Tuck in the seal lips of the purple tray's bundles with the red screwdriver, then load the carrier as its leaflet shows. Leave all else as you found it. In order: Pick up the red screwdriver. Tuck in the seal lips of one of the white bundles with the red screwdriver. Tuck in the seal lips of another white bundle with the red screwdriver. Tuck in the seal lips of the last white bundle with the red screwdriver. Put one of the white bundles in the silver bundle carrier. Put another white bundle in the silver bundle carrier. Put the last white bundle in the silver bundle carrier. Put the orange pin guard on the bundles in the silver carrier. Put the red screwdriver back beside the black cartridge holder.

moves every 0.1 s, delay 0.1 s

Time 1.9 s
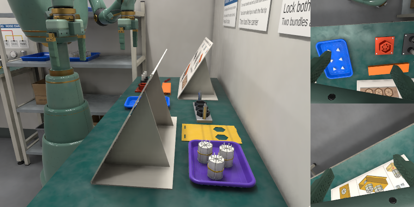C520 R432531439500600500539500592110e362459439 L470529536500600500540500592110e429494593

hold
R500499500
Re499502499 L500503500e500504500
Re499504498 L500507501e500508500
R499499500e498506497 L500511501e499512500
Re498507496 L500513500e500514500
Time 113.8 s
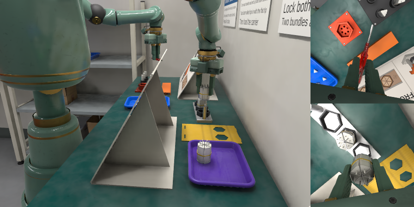C520 R547566460500600500582500443036e523476401 L502548563500600500583500556012e431491546

R499525500
R499518500
R499513500
R500510500
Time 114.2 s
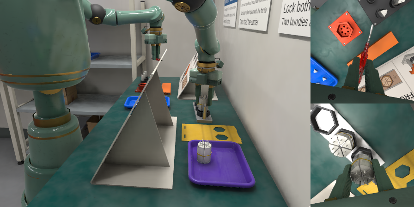C520 R546576461500600500582500443036e520482405 L502548563500600500583500556012e431491546

hold
hold
R500499499
hold
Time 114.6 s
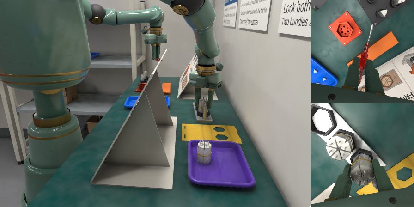C520 R547578461500600500582500443036e520484406 L502548563500600500583500556012e431491546

hold
hold
R499503500
R499505500
R500507500
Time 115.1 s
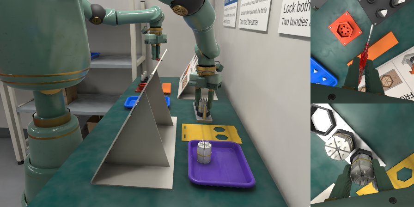C520 R547579461500600500582500443036e520484406 L502548563500600500583500556012e431491546

R500506500
R499504500
R499501500500500500510
hold
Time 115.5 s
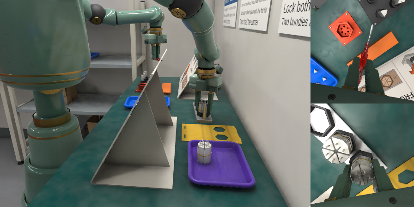C520 R547581461500600500582500443036e519486407 L502548563500600500583500556012e431491546

hold
hold
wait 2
R500493500
R500486499
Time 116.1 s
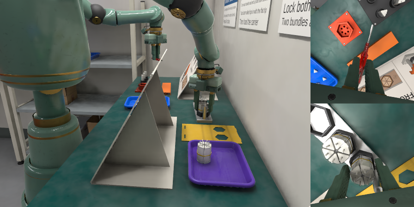C520 R546581461500600500582500443046e519486407 L502548563500600500583500556012e431491546

R500474496500498500500
R499466492500496500504
R496465482500490500500
R493472469500484500500
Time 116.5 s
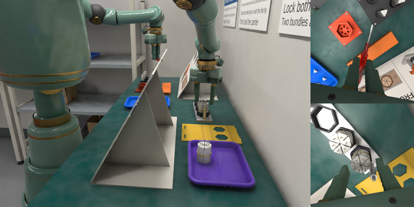C520 R546571459500600500584500445050e522480402 L502548563500600500583500556012e431491546

R491483455500477500500
R490492446499471501500
R489498440499467501500
R488500439500467500500
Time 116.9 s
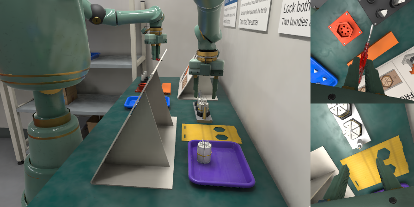C520 R543563442501600500597500475050e522471384 L502548563500600500583500556012e431491546

R488500438500467500500
R488500438499467501500
R488500438499467501500
R488501439499467500500
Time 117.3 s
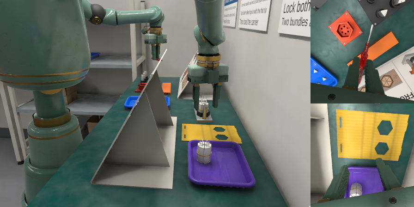C520 R538563416500600500597499523050e515465363 L502548562500600500583500556012e431491546

R489501444499470500500
R490503449499473500500
R492511462500479501500
R495518475500486501500
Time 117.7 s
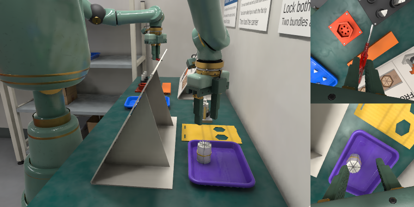C520 R534564393501600500578500563050e504461348 L502548562500600500583500556012e431491546

R498518488499493500500
R499515495
R499508499
R499502500
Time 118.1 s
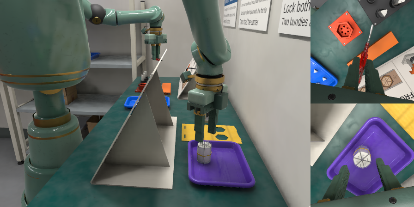C520 R532571385500600500568500573050e504462347 L502548563500600500583500556012e431491546

hold
hold
R500505500
R500512501
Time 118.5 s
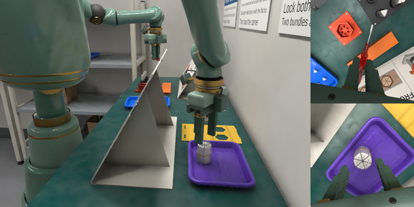C520 R532572385500600500569500573050e504462348 L502548563500600500583500556012e431491546

R499519501501499500500
R499521501e510508513
R499520501e509508513
R500514501
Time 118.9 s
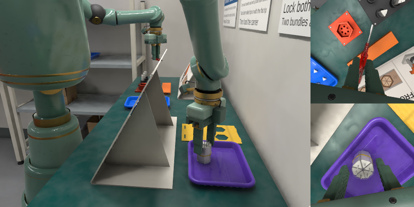C520 R532580386500600500568500573050e507465352 L502548562500600500583500556012e431491546

R499507500
R500502499
hold
R500499500500500500460
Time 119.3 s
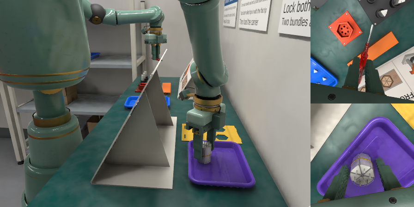C520 R532583386500600500568500573050e508468354 L502548562500600500583500556012e431491546

R499499500500500500460
R499500500500500500463
hold
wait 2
R500492500
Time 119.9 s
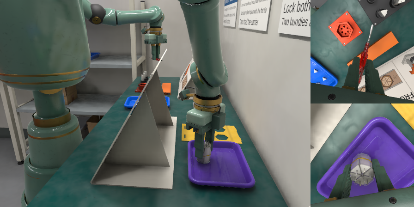C520 R532583386500600500568500573036e508468354 L502548562500600500583500556012e431491546

R500483500
R500469500
R501457503500503500500
R504455512500510500500
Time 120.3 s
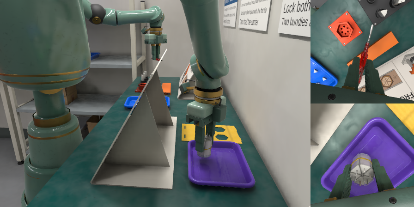C520 R532576386500600500568500573036e506464350 L502548563500600500583500556012e431491546

R508460523500518501500
R513472534500526501500
R515484540500530500500
R513493534500525500500
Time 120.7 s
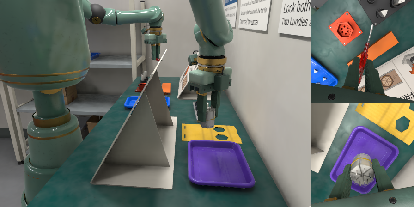C520 R535560395500600501584500555036e504459348 L502548562500600500583500556012e431491546

R508497522500516500500
R503498510500508500500
hold
hold
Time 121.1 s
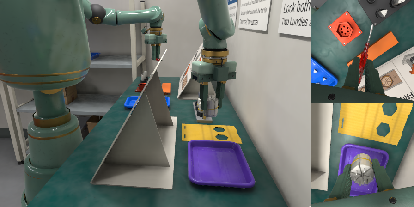C520 R539558405500600500595500531036e509461354 L502548563500600500583500556012e431491546

hold
B501501500
B503504498
B506508496
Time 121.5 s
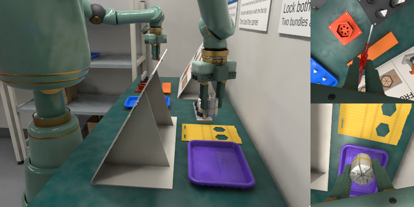C520 R539558405500600500595500530036e509461354 L502548563500600500583500556012e431491546

B510512494
B514516492
B517521490
L500500501 B519524488
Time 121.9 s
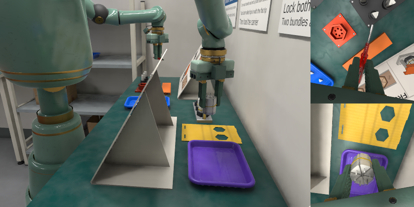C520 R539558410500600500596500529036e508461359 L505548568500600500584500554012e433491552

B522527486
B525530485
B526532484
B528534483
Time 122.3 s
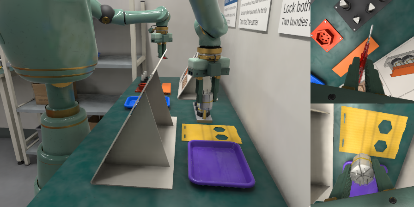C520 R539558420500600500597500525036e506461369 L511547579500600500586500551012e439491565

B529535483
B530536482
B529536482
B528535483
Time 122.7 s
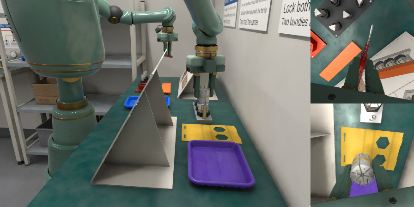C520 R539558432500600500598500519036e504461383 L520548593500600500589500546012e446491582

B528534483
B526532484
B525530485
B523528486
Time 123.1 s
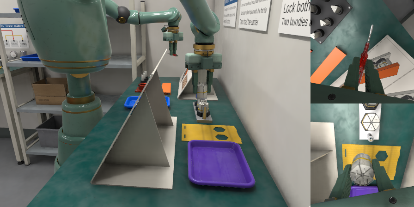C520 R540558444500600500599500515036e502461397 L528548606500600500591500542012e455491599

B520524488
B517521490
B514517492
B511514493
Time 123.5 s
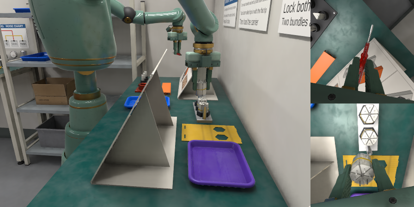C520 R541558452500600500599500511036e501461407 L535548614500600500592500539012e462491610

B507509496
hold
hold
hold
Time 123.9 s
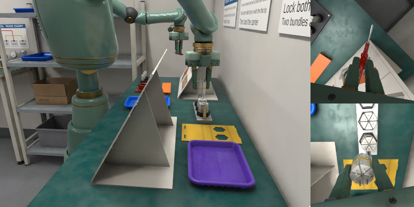C520 R541558455500600500599500510036e501461411 L537548617500600500593500538012e464491615

hold
hold
hold
hold
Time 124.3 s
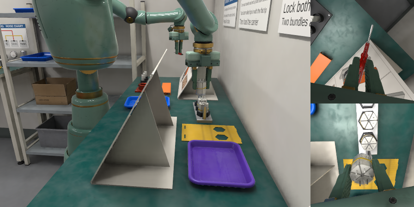C520 R541558455500600500599500510036e501461411 L537548617500600500593500538012e464491615

R501500504500503500500
R502501511500507500500
R504503521500514500500
R506504530500521500500
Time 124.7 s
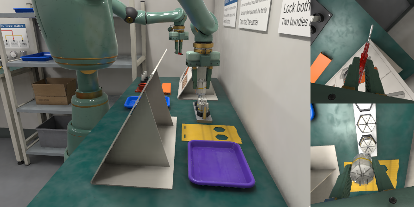C520 R542558458500600500600500503036e503462412 L537548617500600500593500538012e464491615

R509505540500527500500
R511506546500531499500
R510506544500529499500
R507505535501524500500
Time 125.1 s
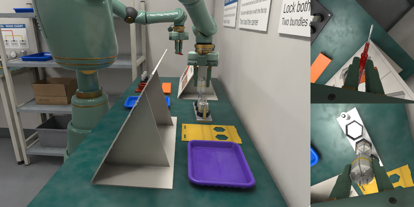C520 R546561475500600499593500463036e511467423 L537548617500600500593500538012e464491615

R505503524501517500500
R503501514500510499500
R501500507500505499500
hold
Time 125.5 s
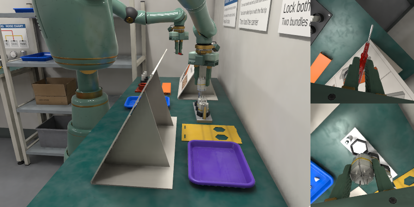C520 R548562484500600500583499444036e516470431 L537548617500600500593500538012e464491615

hold
hold
R500505503
R500512505
R500521505
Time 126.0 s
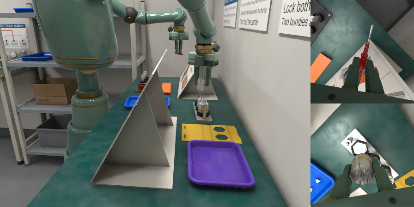C520 R548563485500600500582500443036e516471432 L537548617500600500593500538012e464491615

R499527503
R499525501
R499519501
R500513500
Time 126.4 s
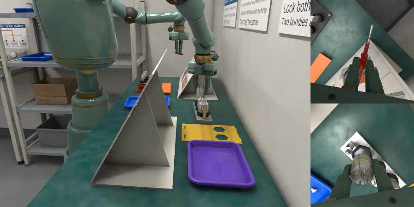C520 R548573486500600500582500443036e517477436 L537548617500600500593500538012e464491615

R500509500
R499505500
R499501500
hold
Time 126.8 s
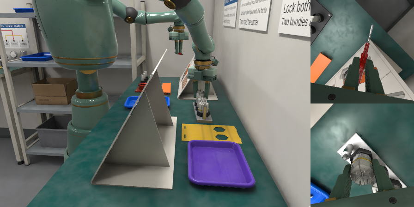C520 R548578486500600500582500443036e517480438 L537548617500600500593500538012e464491615

hold
hold
R500503500
R500506500
R500507500
